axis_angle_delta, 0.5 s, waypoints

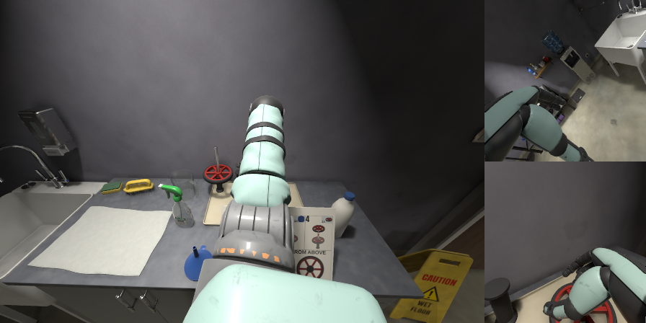R 62 -747 172, 40 -54 -74, -76 -64 6, 29, tips 13 11 104, 13 68 105, 5 36 62. L 350 436 658, 0 0 -100, -100 0 0, 81, tips 13 10 103, 18 -89 104, 3 -90 105. Base. Head -80 33. Camera 6 -88 699, 14 -82 -55, -99 -17 0

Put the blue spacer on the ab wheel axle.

right position: -7.8 2.6 -4.3; rotation: -0.07 -0.04 -1.00 33.9; gripper: 2.9; thumb: 0.0 0.0 0.0; index: 0.0 0.0 0.0; middle: 0.0 0.0 0.0
left position: 0.0 0.0 0.0
base: 0.0 0.0 0.0
head: 0.1 0.0
